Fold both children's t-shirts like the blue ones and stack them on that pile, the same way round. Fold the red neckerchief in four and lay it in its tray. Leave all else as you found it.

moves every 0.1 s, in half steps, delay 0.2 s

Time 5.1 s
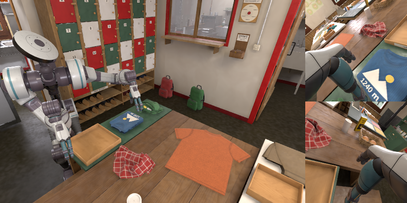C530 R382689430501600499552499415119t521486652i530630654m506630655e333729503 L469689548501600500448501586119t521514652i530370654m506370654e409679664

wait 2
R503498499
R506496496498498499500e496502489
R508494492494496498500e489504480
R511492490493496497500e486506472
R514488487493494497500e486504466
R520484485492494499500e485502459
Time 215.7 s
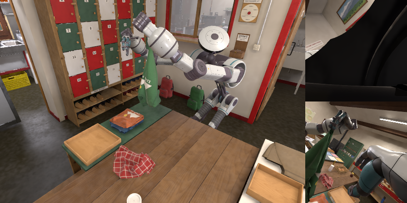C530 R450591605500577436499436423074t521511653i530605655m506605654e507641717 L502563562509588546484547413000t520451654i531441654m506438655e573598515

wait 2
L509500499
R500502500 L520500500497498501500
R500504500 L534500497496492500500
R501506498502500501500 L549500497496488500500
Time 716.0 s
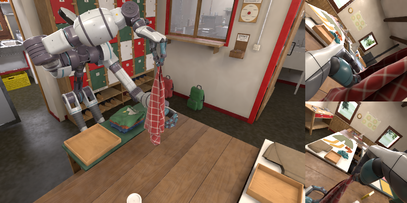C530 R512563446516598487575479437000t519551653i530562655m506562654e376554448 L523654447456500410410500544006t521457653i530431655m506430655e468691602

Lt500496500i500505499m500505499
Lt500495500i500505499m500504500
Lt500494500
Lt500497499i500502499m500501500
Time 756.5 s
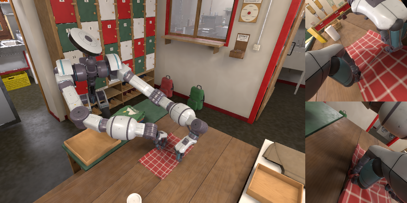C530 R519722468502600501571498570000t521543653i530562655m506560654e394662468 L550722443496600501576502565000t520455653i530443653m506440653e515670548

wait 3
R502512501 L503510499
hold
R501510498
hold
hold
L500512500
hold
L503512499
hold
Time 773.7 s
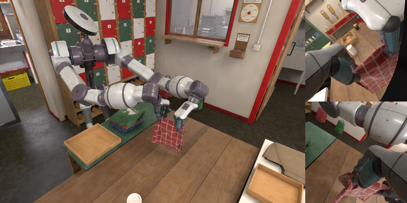C530 R519656468503600501569498572000t521544653i529562654m506559654e400628479 L545660444499600495569504573000t520455654i530437655m506438655e513637554

R500468500e512448538 L497468501502500501500e475436492
R499480502502500501500e514448543 L499480502e473434491
R499496502e513468536 L499498502502500501500e475456492
R501508503e510494522 L499512502503500499500e485486494
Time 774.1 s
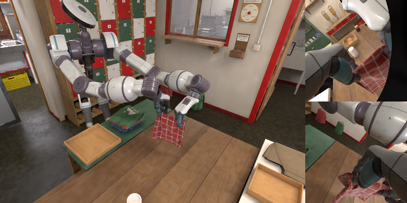C530 R519649468503600501569497572000t521544653i529562654m506559654e402617486 L545653444498600496569504573000t520455654i530437655m506438655e509624553

R500514500e504510506 Le495508496
R503500497499500502500e501506498 L502500496
R502488496e501494498
L499492502500500500500
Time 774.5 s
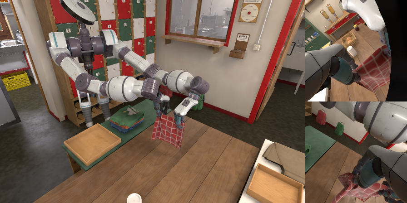C530 R519651468502600503569497572000t521544653i529562654m506559654e403615491 L545655445498600498569503573000t520455654i530437655m506438655e505619552

hold
L500496500
hold
hold
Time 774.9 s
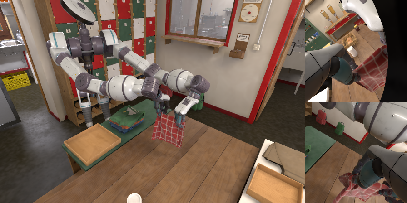C530 R519649468502600502569497572000t521544653i529562654m506559654e404614491 L545654445498600497569503573000t520455654i530437655m506438655e505619552

hold
hold
R499496502501500498500
hold
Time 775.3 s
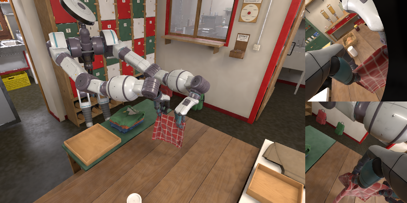C530 R519650468501600502569497572000t521544653i529562654m506559654e404614491 L545654444498600497569503573000t520455654i530437655m506438655e505619551

hold
hold
hold
hold
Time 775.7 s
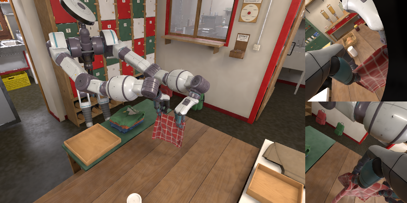C530 R519649468502600503569496572000t521544653i529562654m506559654e404614491 L545654444498600497569503573000t520455654i530437655m506438655e505619551

hold
hold
R500500500
hold
hold
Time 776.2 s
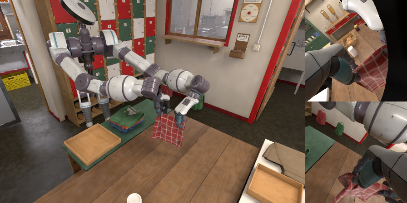C530 R519649468502600503569496572000t521544653i529562654m506559654e404614491 L545654444498600497569503573000t520455654i530437655m506438655e505619551

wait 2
B500499500
B499496500
B498493500
B497490500
B496488500
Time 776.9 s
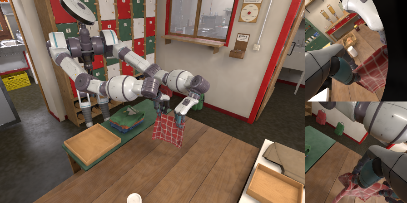C530 R518650468502600503569497572000t521544653i529562654m506559654e403614491 L544654444498600497569503573000t520455654i530437655m506438655e505619551

B494485500
B493482500
B493479500
B493476500
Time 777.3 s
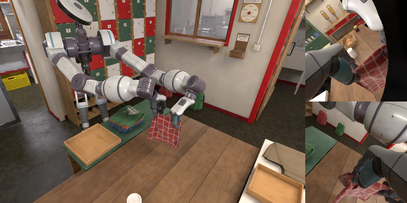C530 R513649467502600503569497572000t521544653i529562654m506559654e398614490 L539654443498600497569503573000t520455654i530437655m506438655e500619550

B492474500
B490472500
B490470500
B489467501
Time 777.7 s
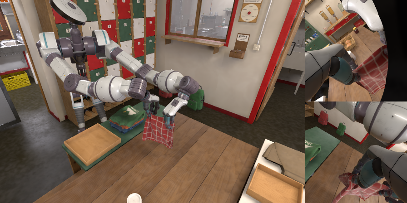C530 R501649465502600503569497572000t521544653i529562654m506559654e388614488 L528654441498600497569503573000t520455654i530437655m506438655e490619549

B489466501
B488464500
B488463500
B487462500
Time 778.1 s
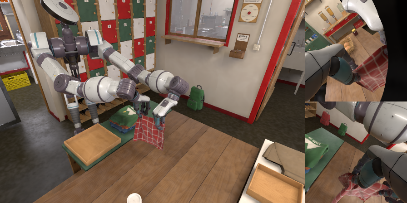C530 R489649463502600503569497572000t521544653i529562654m506559654e374614486 L516654440498600497568503573000t520455654i530437655m506438655e476619547

B487461500
B487460500
B486459500
B486459500
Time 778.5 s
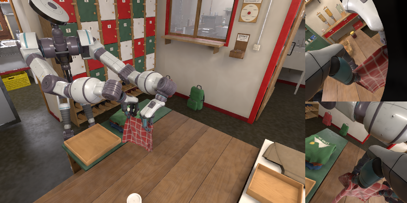C530 R470649460502600503569497572000t521544653i529562654m506559654e357614483 L497654436498600497568503573000t520455654i530437655m506438655e459619544

B486459500
B487459501
B487460501
B487460500
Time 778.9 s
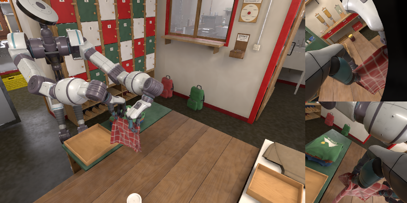C530 R454649457502600503569496572000t521544653i529562654m506559654e339614480 L481654434498600497568503573000t520455654i530437655m506438655e441619541

B487461500
B487462500
B488463500
B488465500
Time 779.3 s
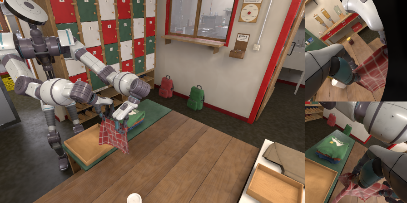C530 R435649454502600503569496572000t521544653i529562654m506559654e322614477 L461654431498600497568503573000t520455654i530437655m506438655e423619538

B489467500
B489468500
B490470500
B491472501
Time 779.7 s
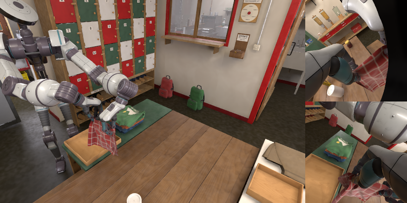C530 R420649452502600503569496572000t521544653i529562654m506559654e306614475 L446654428498600497568503573000t520455654i530437655m506438655e408619535

B492475500
B493478500
B493480500
B494483500
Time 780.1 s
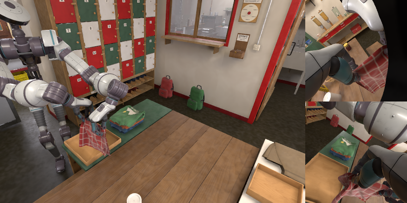C530 R408649450502600503569496572000t521544653i529562654m506559654e294614472 L434654426498600497568503573000t520455654i530437655m506438655e396619533

B495485500
B496488500
B497491500
B498495500
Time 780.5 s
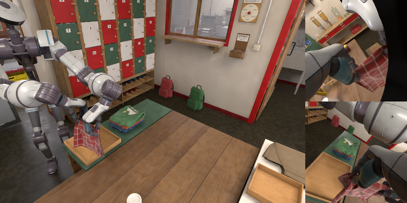C530 R401649448502600503569496572000t521544653i529562654m506559654e286614471 L427654425498600497568503573000t520455654i530437655m506438655e388619532

hold
hold
hold
hold
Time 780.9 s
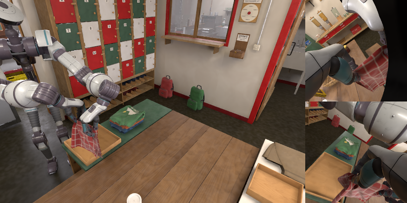C530 R398649448502600503569496572000t521544653i529562654m506559654e283614471 L425654425498600497568503573000t520455654i530437655m506438655e385619532

hold
hold
hold
hold
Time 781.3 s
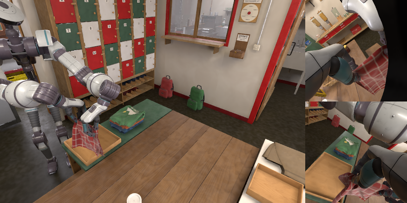C530 R399649448502600503569496572000t521544653i529562654m506559654e284614471 L425654425498600497568503573000t520455654i530437655m506438655e385619532

hold
hold
L500500500
hold
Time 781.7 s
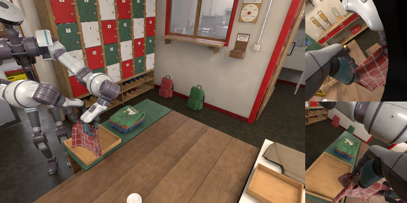C530 R399649448502600503569496572000t521544653i529562654m506559654e283614471 L425654425498600497568503573000t520455654i530437655m506438655e385619532

hold
hold
hold
hold
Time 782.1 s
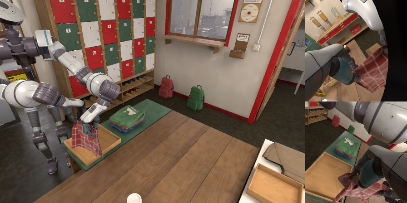C530 R399649448502600503569496572000t521544653i529562654m506559654e283614471 L425654425498600497568503573000t520455654i530437655m506438655e385619532

hold
hold
hold
hold
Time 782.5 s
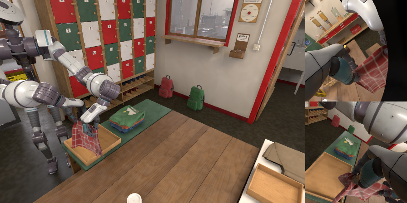C530 R399649448502600503569496572000t521544653i529562654m506559654e283614471 L425654425498600497568503573000t520455654i530437655m506438655e385619532

hold
hold
hold
hold
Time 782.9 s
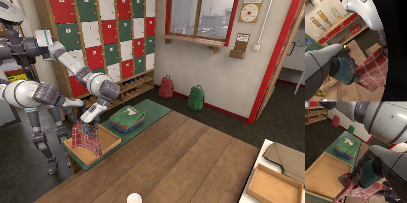C530 R399649448502600503569496572000t521544653i529562654m506559654e283614471 L425654425498600497568503573000t520455654i530437655m506438655e385619532

hold
hold
hold
R496500500 L496500500
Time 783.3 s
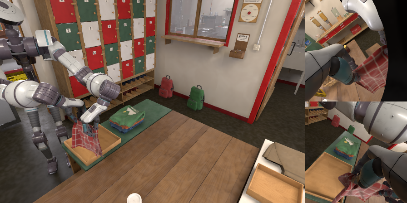C530 R399649448502600503569496572000t521544653i529562654m506559654e283614471 L425654425498600497568503573000t520455654i530437655m506438655e385619532

R488500497e484506487 L489500500
R477502497e470510474 L477502497
R467500495e456512466 L467500495
R459502493e449514463 L459502493
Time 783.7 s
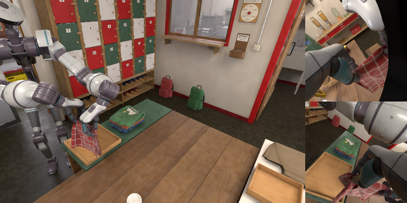C530 R397649448502600502569497572000t521544653i529562654m506559654e282615470 L424654425498600497568503573000t520455654i530437655m506438655e385620532

R453504493e443514460 L457504494
R452508495e444514463 L456508496
R455508494e447516471 L456508496
R457508494 L458508497
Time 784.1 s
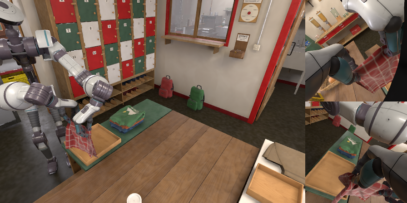C530 R389650447502600502569497572000t521544653i529562654m506559654e272618462 L415655423499600497568503573000t520455654i530437655m506438655e384626534

R458510497 L458510497
R458512497 L460512498
R458512497 L460512498
R459512495 L460512498
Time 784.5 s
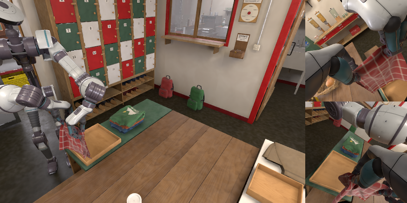C530 R380652446502600502569497572000t521544653i529562654m506559654e261622457 L406657423499600497568503573000t520455654i530437655m506438655e382633536

R460514498 L460514498501502503500
R461514499 L461514499
R461514499 L463514499
R461516499 L463516499
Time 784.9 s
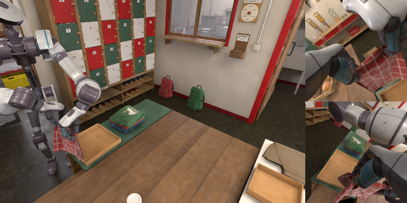C530 R371655445503600502569496572000t521544653i529562654m506559654e252628454 L398659422498600497569503573000t520455654i530437655m506438655e379638537

R461516499 L461516499
R461520500500498500500 L459520500
R458524502 L459524500500498500500
R459524500 L461526500
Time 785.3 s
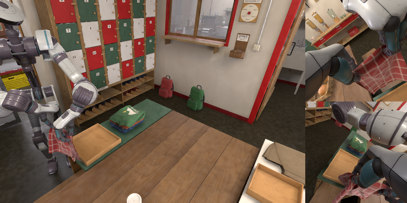C530 R363658445503600502569496572000t521544653i529562654m506559654e244632453 L389663422498600498569503572000t520455654i530437655m506438655e377643538

R459530500e457518494 L461528500
R462532501 L464532502
R466532503502498501500 L469534502
R472534505 L474534504500498500500
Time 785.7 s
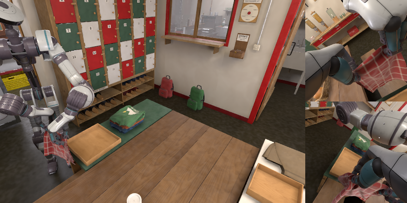C530 R355663445503600502568497573000t521544653i529562654m506559654e235637452 L382667422498600498568503573000t520455654i530437655m506438655e374649540

R480532507 L482534507
R491534511 L493532510
R501534513 L505534513
R514534519 L516532518
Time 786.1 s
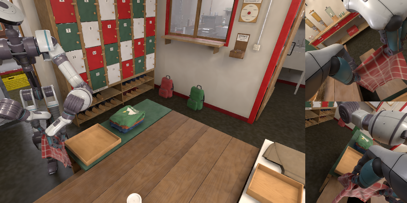C530 R349670446503600503568496574000t521544653i529562654m506559654e229642453 L376674423498600498567503574000t520455654i530437655m506438655e371654543

R521534522 L521532522
R524528526 L524528526
R523522527 L525520528
R524518530 L526516531
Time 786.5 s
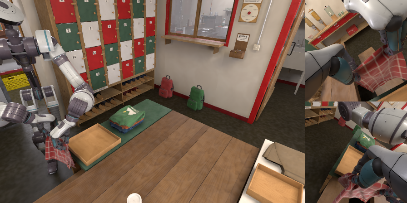C530 R352678450502600503568496574000t521544653i529562654m506559654e230645455 L379682427498600498568503574000t520455654i530437655m506438655e371657547

R526518531 L526518531
R528516532 L528518532
R527516533 L528516532
R525518533 L526518531
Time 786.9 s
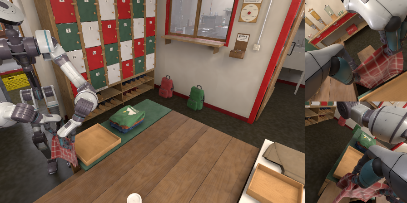C530 R357682456502600503568496574000t521544653i529562654m506559654e234647458 L385686434498600497567503574000t520455654i530437655m506438655e373659553

R526518531 L527518529499500502500
R526518531497500501500 L527518529
R524520530 L526520531499500502500
R524520530 L524520530
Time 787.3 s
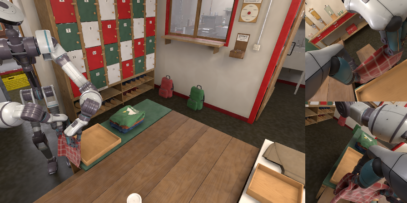C530 R363686463502600503568496574000t521544653i529562654m506559654e238650461 L390690440497600497567504574000t520455654i530437655m506438655e375661559

R524522530 L525522528499500502500
R525522528497500501500 L525522528497500501500
R525522528e522500509 L525522528
R523518527 L522520525499500502500
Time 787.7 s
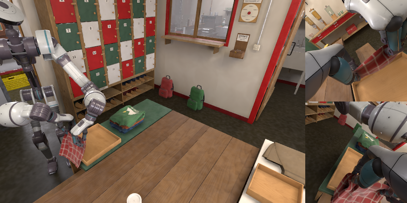C530 R368690469501600502568498574000t521544653i529562654m506559654e243651464 L395694446496600496567505574000t520455654i530437655m506438655e377662565

R518518523499500502500 L519518521
R513514516 L513512516
R507508509 L509506510
R503502503
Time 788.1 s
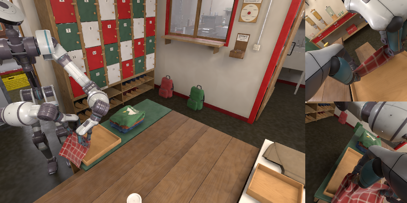C530 R372694475500600501567500574000t521544653i529562654m506559654e247651466 L400698451495600495567507574000t520455654i530437655m506438655e378664569

hold
R500500500
hold
hold
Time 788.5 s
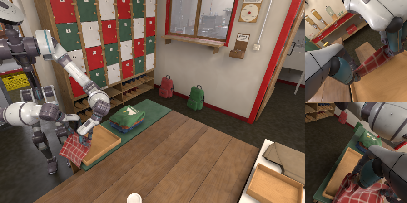C530 R373695475500600500567500574000t521544653i529562654m506559654e248652467 L400699452496600495567506574000t520455654i530437655m506438655e378664570

R500500500498500499500
hold
R499500502 L502502501
R501502503 L503504503
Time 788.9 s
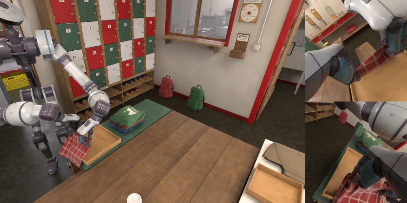C530 R373695475500600500567500574000t521544653i529562654m506559654e248652467 L400699452496600495567506574000t520455654i530437655m506438655e378664570

R506506507 L508506508497500501500
R512512514 L512508512
R515514520 L516514518
R520516524497500501500 L519518521
